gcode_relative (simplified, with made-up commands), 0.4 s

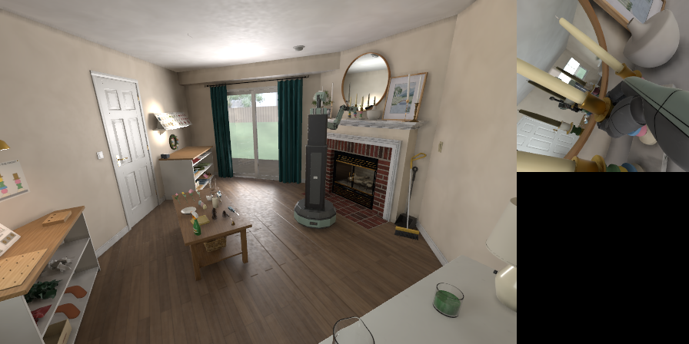R 801 -516 777, 94 -33 -9, -34 -92 -21, 0, tips 17 52 146, 29 71 149, 9 67 148, -14 52 67. Base. Camera -2913 -109 853, 91 29 -29, 29 -95 -4

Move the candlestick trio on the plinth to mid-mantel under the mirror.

G91 G1 X0.0 Y0.0 Z0.0 A0.0 B0.0 C0.0 S20.1
M100 (thumb) 1.0 -17.0 1.9
M100 (index) 0.7 12.2 0.4
M100 (middle) -0.5 12.4 1.2
M100 (ring) 1.1 -2.8 4.2
